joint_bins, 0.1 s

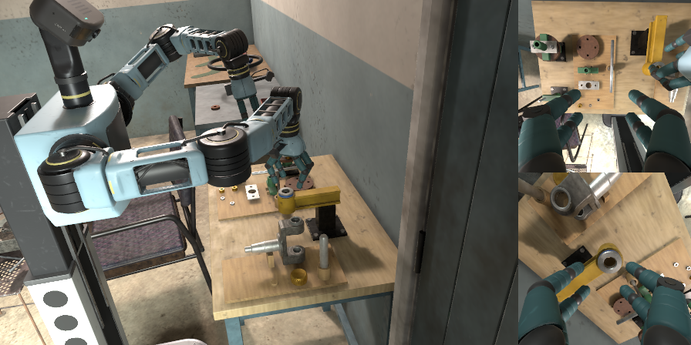R joints 91 6 -89 67 -90 91 99, 523 16 182, 0 1 -100, -78 62 1, 55, tips 19 -35 131, 19 36 131, -19 30 130, -19 -29 130. L joints 125 48 -107 111 -73 87 -32, 455 175 302, 16 0 -99, -3 -100 -1, 63, tips 19 40 131, 19 -40 131, -19 -40 131, -19 40 131. Torso joints 724. Base. Camera 325 -910 715, 11 87 -47, 98 -17 -9

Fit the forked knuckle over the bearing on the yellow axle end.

130 139 129 133 129 130 123 121 128 129 128 128 128 128 128 128 128 128 128 128 127 119 124 140 109 116 151 145 128 128 128 128 128 128 128 128 128 128 128 128 128 128 128 128
